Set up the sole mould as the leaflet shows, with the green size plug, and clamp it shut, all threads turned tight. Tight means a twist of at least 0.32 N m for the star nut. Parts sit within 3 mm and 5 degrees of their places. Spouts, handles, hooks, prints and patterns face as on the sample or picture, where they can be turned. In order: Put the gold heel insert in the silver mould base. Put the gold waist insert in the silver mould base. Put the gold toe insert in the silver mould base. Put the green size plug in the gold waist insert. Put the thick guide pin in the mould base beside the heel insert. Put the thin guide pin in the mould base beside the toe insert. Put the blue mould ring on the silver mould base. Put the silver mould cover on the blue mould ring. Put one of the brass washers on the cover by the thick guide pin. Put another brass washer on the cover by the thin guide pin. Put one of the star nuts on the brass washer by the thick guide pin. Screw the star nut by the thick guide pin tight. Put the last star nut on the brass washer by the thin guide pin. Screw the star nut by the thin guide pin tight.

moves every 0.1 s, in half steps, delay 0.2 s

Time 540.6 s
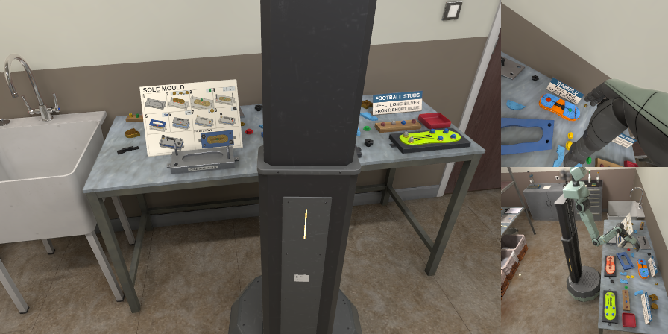C535 R564625617500600500506500600115t519487648i527625649m505626650r484626645e547632532

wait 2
Ri501500500m501500500r500488501
Ri502500500m502500500r500451492
Ri503500500m502500500r502430465
Rm502500500r503442438
Rr503474446
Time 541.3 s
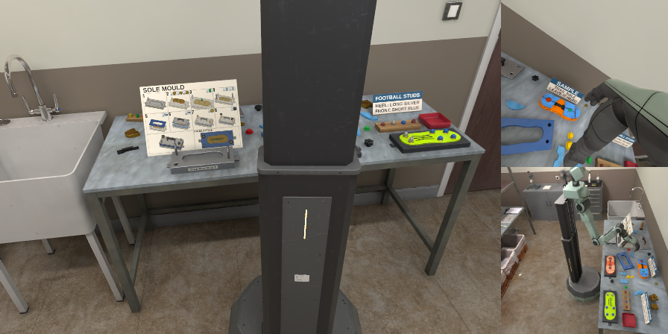C535 R564625617500600500506500600115t519487648i529625649m507626650r483575635e547632532

Rr501495471
hold
hold
Rr500500499 B500500498
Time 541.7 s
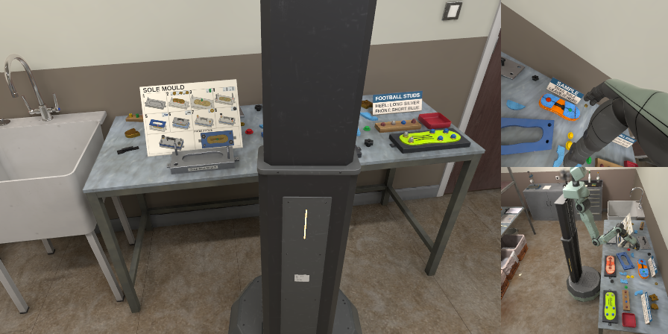C535 R564625617500600500506500600115t519487647i530625649m508626650r487548581e547632532

B500500492
B500500484
B500500476
R502500500 B500500468
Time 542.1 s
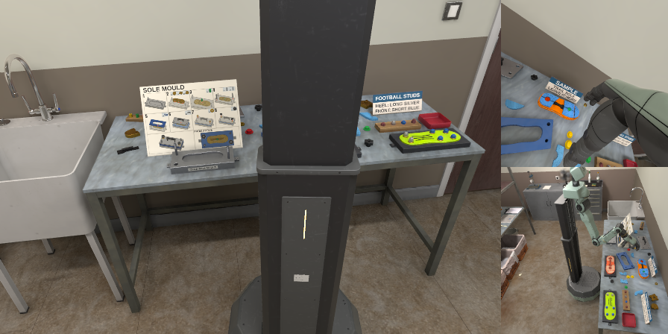C535 R568625616500600500508500600115t519487647i530625649m508626650r487548580e548632532

B500500461
R502500498 B500500455
B500500450
B500500445
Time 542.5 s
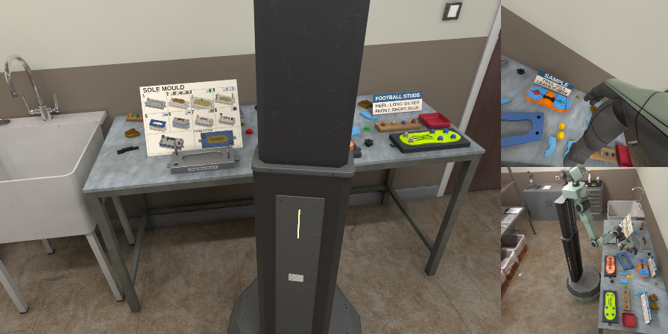C535 R584625611500600500519500598115t519487647i530625649m508626650r487548580e555632530

R502500500 B500500441
B500500438
B500500435
B500500434
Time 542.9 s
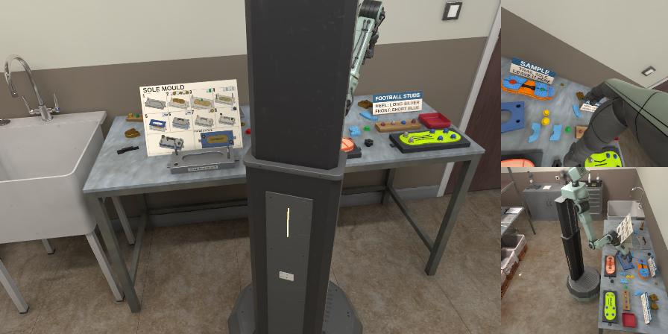C535 R607625599500600500536500593115t519487647i530625649m508626650r487548580e564632524

B500500434
B500500435
B500500436
B500500439
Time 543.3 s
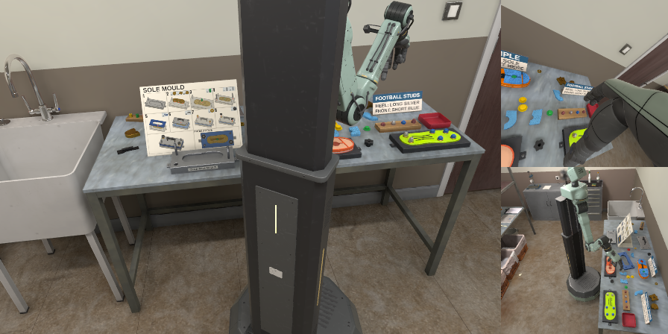C535 R631625581500600500555500584115t519487647i530625649m508626650r487548580e574632517

B500500442
B500500446
B500500451
B500500458
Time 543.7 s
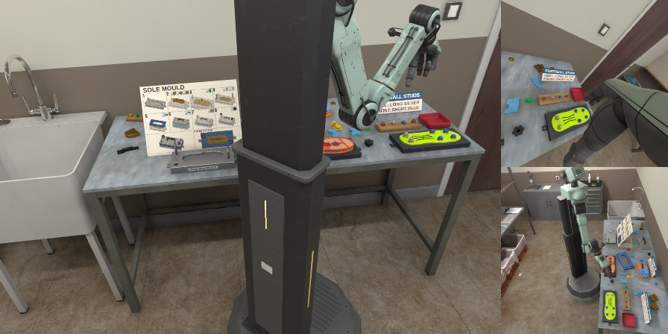C535 R648625561500600500569500573115t519487647i530625649m508626650r487548580e580632509

R498500501 B500500465
B500500471
B500500478
R499498501 B500500486
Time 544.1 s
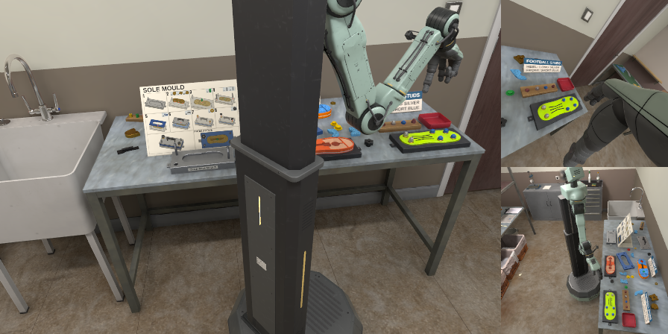C535 R657625548500600500577500564115t519487647i530625649m508626650r487548580e584632503

hold
R500500503 B505500499
B515500500
B526500500
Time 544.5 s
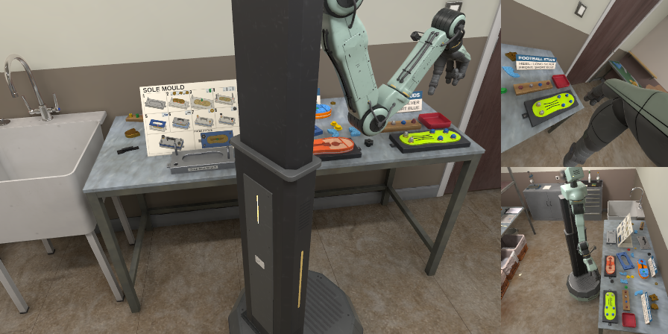C535 R659625545500600500578500562115t519487647i530625649m508626650r487548580e585632502

B535500500
B544500500
B551500499
B555500499
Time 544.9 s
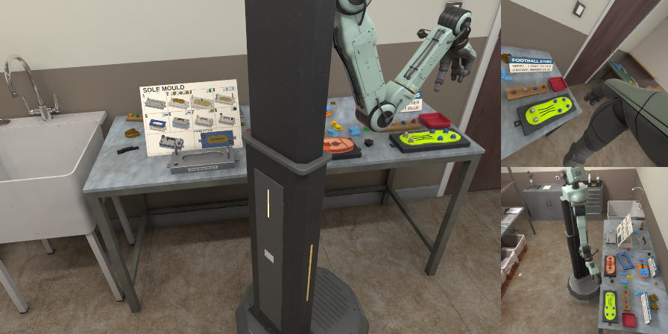C535 R671625554500600500578500562115t519487647i530625649m508626650r487548580e596632511

B557500499
B556500499
B554500499
B549500499
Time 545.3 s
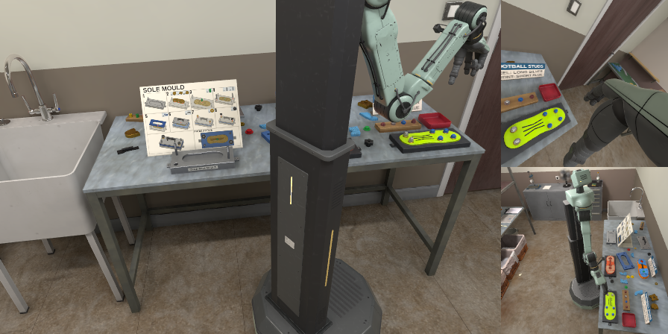C535 R691625569500600500578500562115t519487647i530625649m508626650r487548580e616632526

B543500499
B534500499
B524500499
B514500500
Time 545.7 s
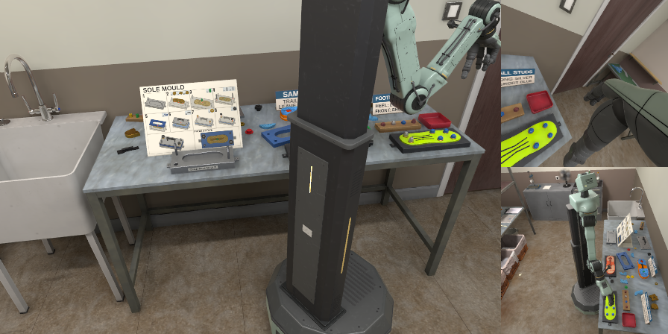C535 R706626581500600500579500562115t519487647i530625649m508626650r487548580e631631538

hold
hold
hold
hold
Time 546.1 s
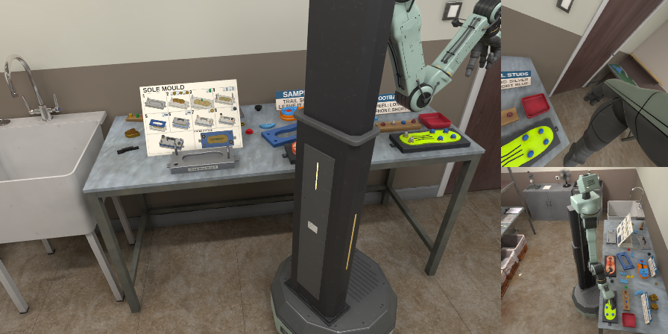C535 R709625583500600500579500562115t519487647i530625649m508626650r487548580e634631540

hold
R498508514t500501501i500496501m500499500
R489512526t500505501i500493501m500495500
R480520542t500508501i500490500m500492500
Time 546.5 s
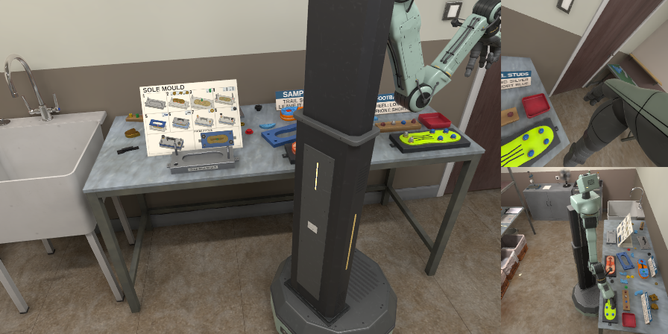C535 R709626584500600500579500562115t519487647i530624649m508626650r487548580e633632541

R473530560500502500500t500510501i500490500m500490500
R469538576t500510501i500490500m500490500
R465544586500502500500t500507500i500490500m500489500
R464544587t500505499i500496500m500489500
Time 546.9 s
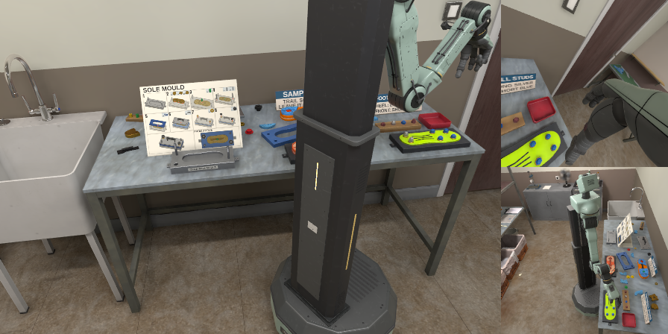C535 R703632596500600500579501561095t520498650i530610650m508614650r487548580e627633544

R463544586501502499500t500503498i500496500m500495500
R463544586t500506499i500496500m500495500
R464544587501502499500t500500499i501500500m500499500
R464544587501504501500t500509500i500495500m500493499r500500499
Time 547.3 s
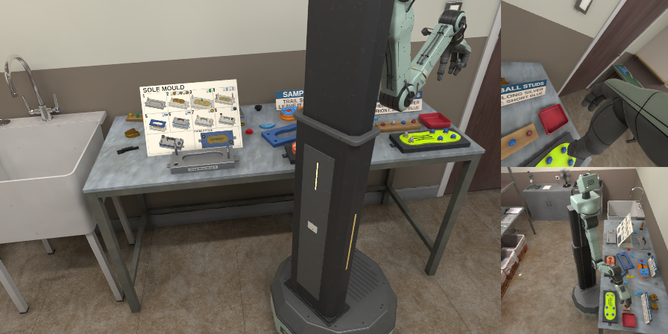C535 R695642616500600499580500560080t520505649i530603650m508605650r487548580e621634548

R465544589t500502500i500499500m500499500r500501500
R465544589501502499500t500504500m500499500r500500501
R464544587r500500501
R464544584503502500500
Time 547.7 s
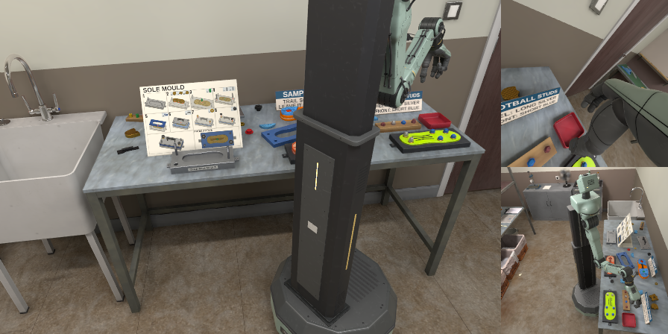C535 R687652635500600499581501558072t520510648i530601650m508601650r487549580e618633554

R465544586
R465544589503502500500
R465544589501502499500
R465546586501502499500
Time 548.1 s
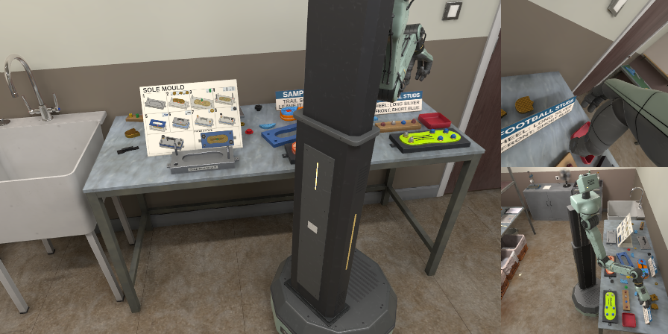C535 R679662654500600499582501557072t520511648i530602650m508601650r487548580e617631563

R465548586503502500500
R467550584
R468552580501502501500
R472556570
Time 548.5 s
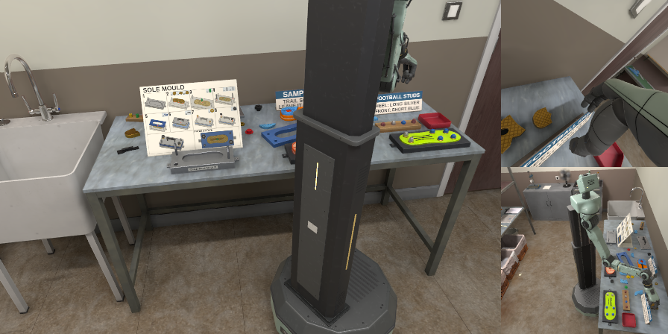C535 R671673673500600499583500556072t520511648i530602650m508601650r487548580e616626574

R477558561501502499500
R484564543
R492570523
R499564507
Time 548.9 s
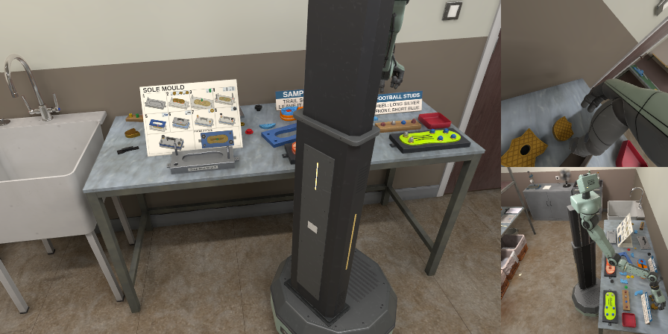C535 R666686687500600499584501555072t520511648i530602650m508601650r487548580e616618586

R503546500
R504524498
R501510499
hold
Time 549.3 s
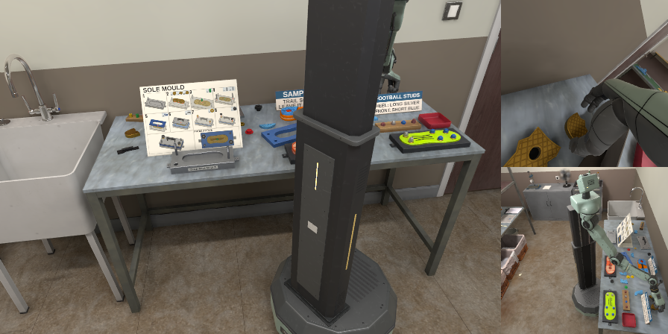C535 R666697688500600499584500555072t520511648i530602650m508601650r487548580e617616589

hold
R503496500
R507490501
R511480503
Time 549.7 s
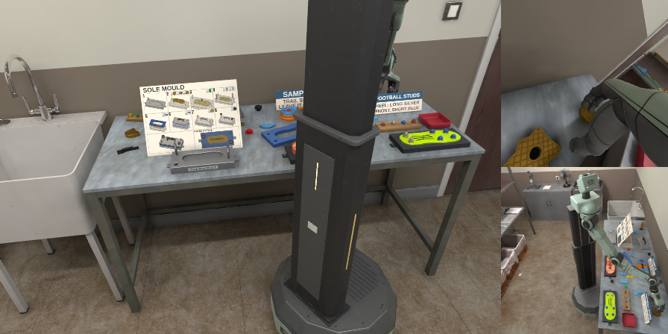C535 R666697688500600500584500555072t520511648i530602650m508601650r487548580e617616589

R519464507501502499500
R527450509
R531444511
R529448511500502500500
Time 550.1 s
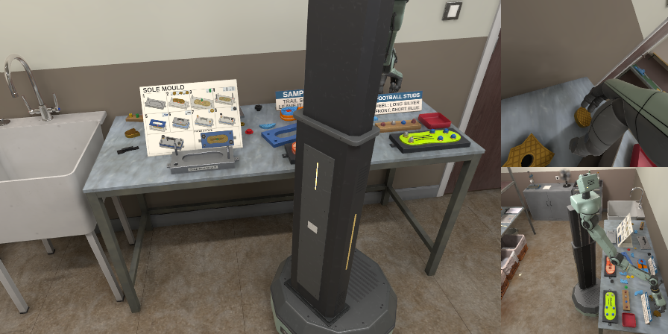C535 R670690689501600500584499554072t520511648i530602650m508601650r487548580e618615589

R521460509501502499500
R514474505
hold
R501496501
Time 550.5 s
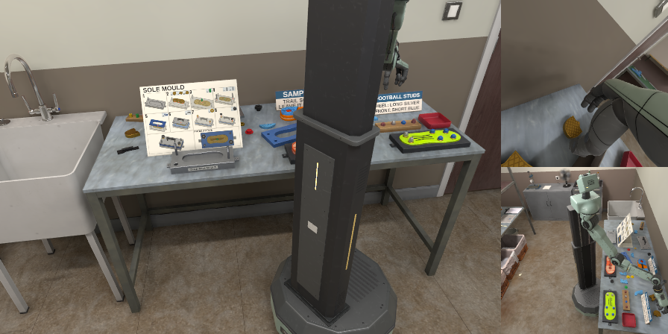C535 R675681691501600501585498553072t520511648i530602650m508601650r487548580e620614590

hold
hold
R500504500
R500518500e500518500
R500534500e500536500
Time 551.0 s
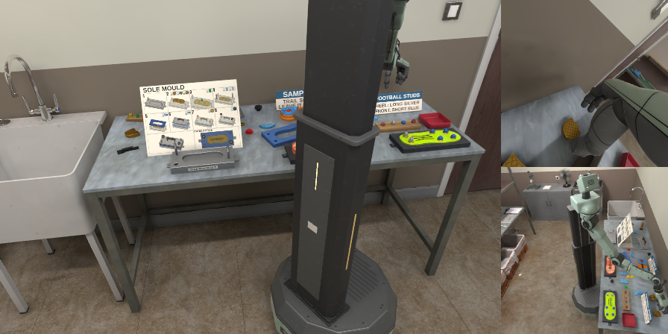C535 R675680691501600501585498553072t520511648i530602650m508601650r487548580e621613591

R500544500e500544500
R501542501e500542500
R500536500e500542500
R500520500e500528500
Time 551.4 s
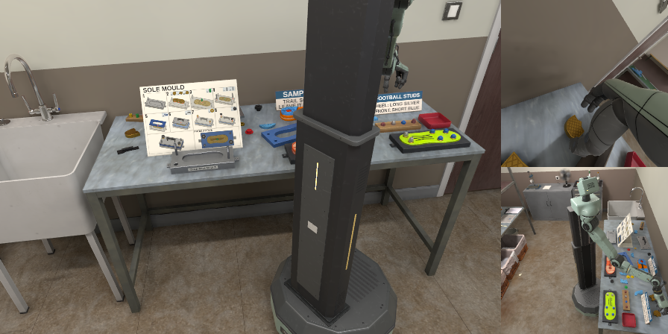C535 R675688691501600501585498553072t520511648i530602650m508601650r487548580e621622591

hold
hold
R500500497
hold
